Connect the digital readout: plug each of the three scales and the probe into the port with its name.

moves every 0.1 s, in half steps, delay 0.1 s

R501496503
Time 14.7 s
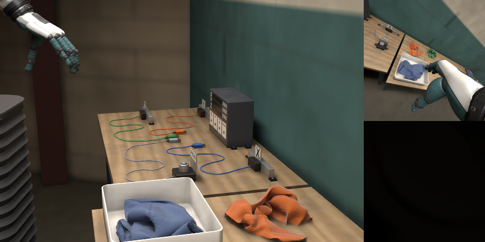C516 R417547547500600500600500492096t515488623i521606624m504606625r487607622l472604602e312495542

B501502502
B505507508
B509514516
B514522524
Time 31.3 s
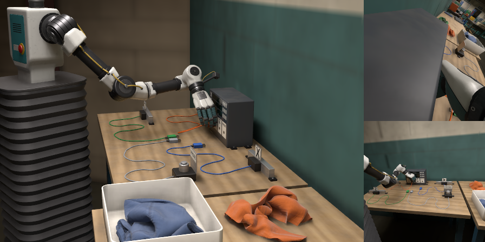C516 R529640743521598504525499403020t515533624i521568625m504568626r487560621l472563610e435603742

R484476489t500497500i500503500m500503500r500504500l500504500
R476468476499502498500t499496500i500505500m500505500r500506500l500506500
R470466463t500491500i500507500m500505500r500511500l500511500
R464472444502502499500i500502500r500510501
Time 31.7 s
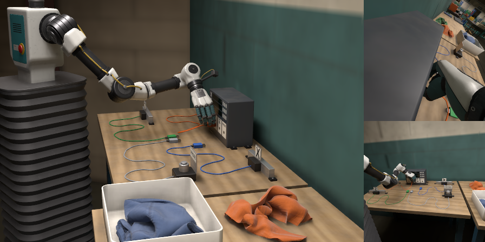C516 R527637741521598504524499403027t515529624i521571625m504571626r487564621l472567610e434603738

R458480427t500495500m500501499
R456492417500502500500
R458502416500504500500
R459514418
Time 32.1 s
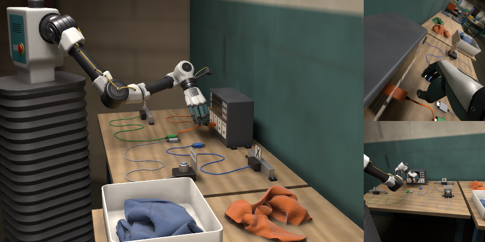C516 R519634726522597504523499403038t515521624i521573625m504574625r487573622l472575610e430603718

R460522421
R464526439500502500500m500499500
R472528458
R482522480
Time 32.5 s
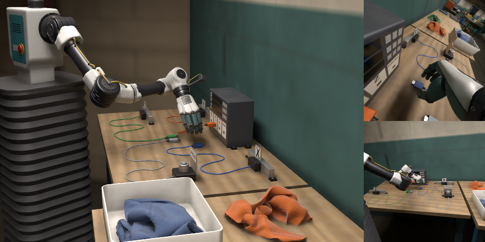C516 R512638711522597504521499402037t515521624i521573625m504574625r487573622l472575610e424594695

R490514493
R496504500
R498500501
R498498501502500499500
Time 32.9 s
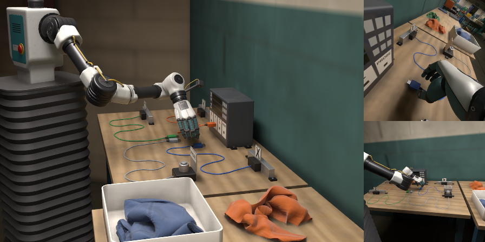C516 R510642708522597504521499402037t515521624i521573625m504573625r487573622l472575610e422593691

hold
R498496501
hold
hold
R514522502498502501500
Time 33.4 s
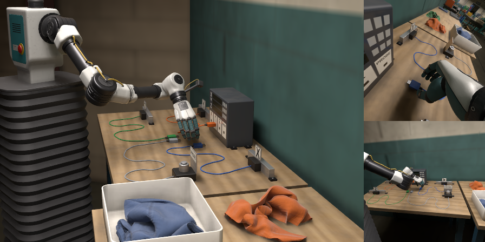C516 R510642708522597505521500402037t515521624i521573625m504573625r487573622l472575610e422592691

R527544506498504501500
R520548511
R508532507t500505500i500495500m500496500r500494500l500496500
R499516503
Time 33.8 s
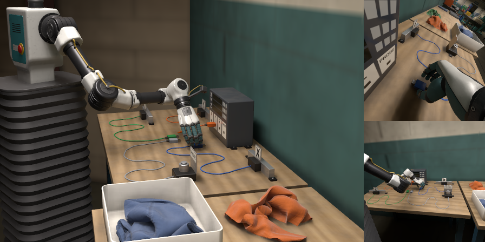C516 R513649708522598504519500402037t515521624i521573625m504573625r487573622l472575610e422600701

R498506501t500505500i500495500m500496500r500494500l500496500
Rt500504500i500495500m500496500r500494500l500495500
R498498501t500504500i500495500m500496500r500494500l500495500
Rt500504500i500495500m500496500r500494500l500495500
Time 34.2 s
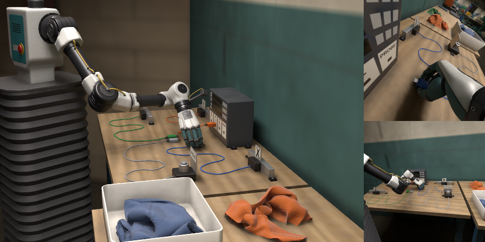C516 R514652709522597504519500402026t515527624i521567625m504568625r487566622l472570610e422602702

Rt500501500i500499500m500501500r500497500l500494500
Rt501507498i499496498m500499499
Rt501514496i499493498m500497499
Rt501517495i499490497m500496499
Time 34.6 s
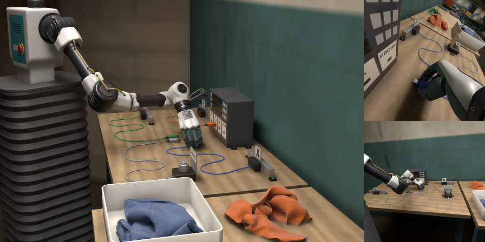C516 R513652709522597504519500402023t515527625i521565626m504566625r487560622l472563610e422602702

Rm500496499
R498494501i500489497m500495498r500499500
R500480504
R499462512
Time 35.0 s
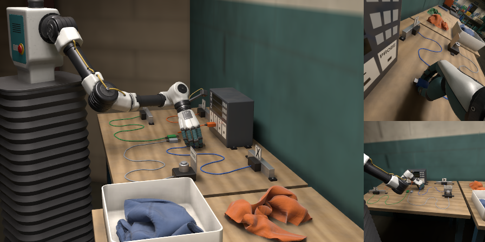C516 R513652709522597504519500402021t515529624i521565626m504566625r487560622l472562610e422602702

R496444530
R492436550
R490440575
R489452593500498500500
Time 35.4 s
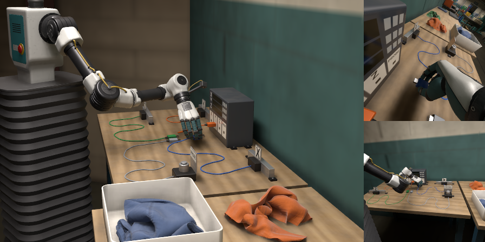C516 R513643714522597504519500402021t515529624i521565626m504566625r487559622l472562610e424600703

R488466604
R489480608
R493496611
R495506607
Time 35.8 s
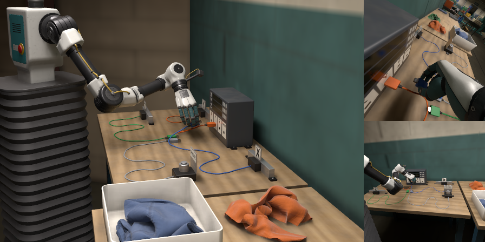C516 R511636734522597504520500402021t515529624i522565626m504566625r487559622l472562610e425608721

R501514585500498500500
R506518558
R506516532500498500500
R505510515
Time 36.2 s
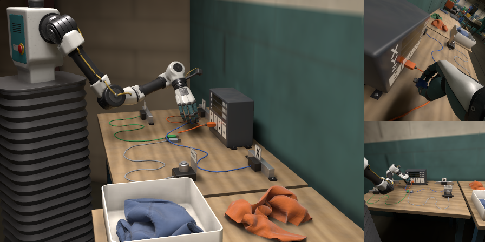C516 R511639752522598504521499402021t514529624i522565625m504566625r487559622l472562610e424611741

hold
R499500503
hold
Rt503516496
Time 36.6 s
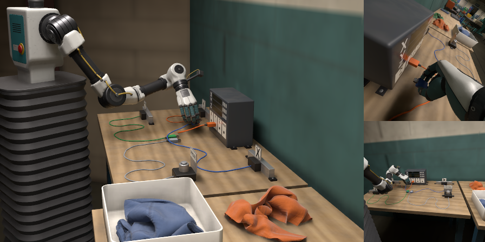C516 R512640754522598504521500402021t514529624i522565625m504566625r487559622l472562610e424611744

hold
hold
hold
hold
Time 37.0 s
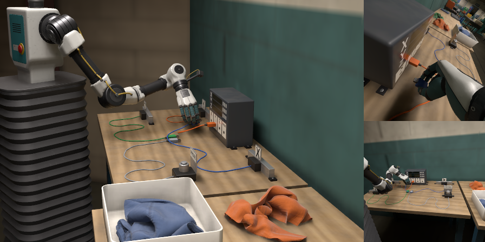C516 R512641754522597504521500402021t515529624i522565626m504566625r487559622l472562610e424611744

R497496499
hold
R497496499
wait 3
R493504499497502512500
R489514500495502522500
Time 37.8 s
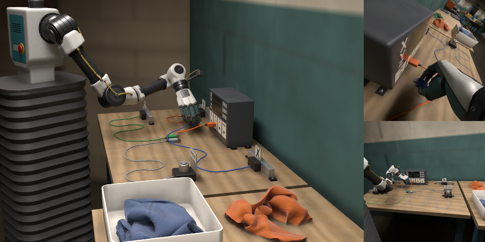C516 R512641754521598504521499402021t515529624i522565626m504566625r487559622l472562610e424611744

R492530501493502527500
R494542501493502527500
R498538501495502522500
R498526501497500517500
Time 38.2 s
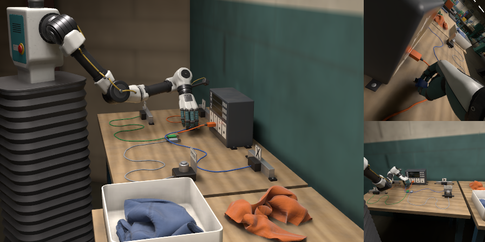C516 R510648753502600499520498402021t515529624i522565626m504566625r487559622l472562610e428608749

R498512501498500510500
R496506500498500505500t501512497i499492498m500496499
Rt500504499i500497499m500499500
Rt500499500i500501500m500501500r500501500l500501500
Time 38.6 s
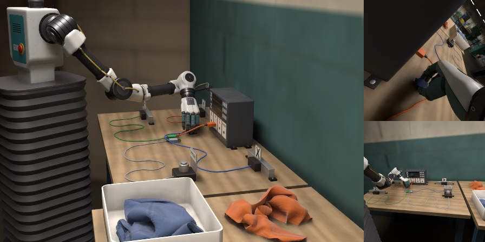C516 R510652753495600497520498402022t515529624i521565626m504566625r487559622l472562610e430606752

R498496501t500497500i500503500m500503500r500504500l500504500
Rt500495500i500505500m500505500r500506500l500506500
Rt500492500i500507500m500508500r500511500l500513500
Rt500494500i500505500m500505500r500511500
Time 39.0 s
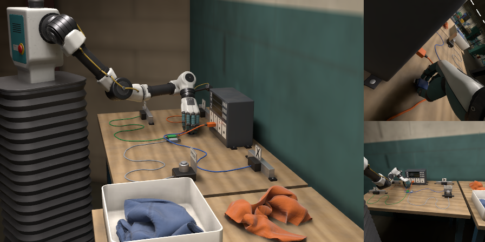C516 R510652754495600497520498402031t515525624i521570626m504571625r487564622l472567610e431606752

Rt500497500m500501500l500506499
hold
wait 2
R497494499
R497492499
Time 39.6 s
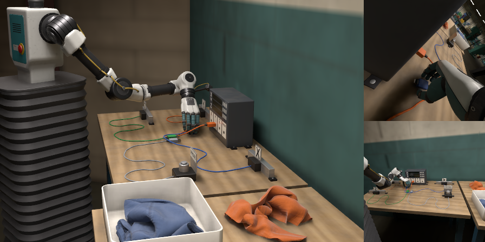C516 R510652754495600497520498402038t515520624i521573626m504573625r487574622l472576609e431606752

R493484499503500488500
R488474499506498475500
R479462496509498467500
R472456495509498467500
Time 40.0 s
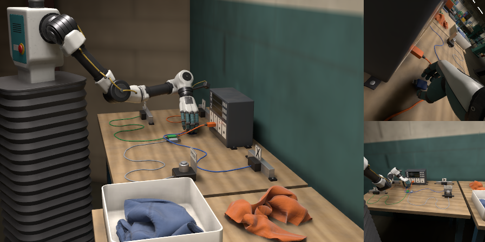C516 R509649753503600499520499402038t515520624i521573626m504573625r487574622l472576609e427609749

R476464495506498475500
R486476498502498486500
R494488501501500493500
R496494502
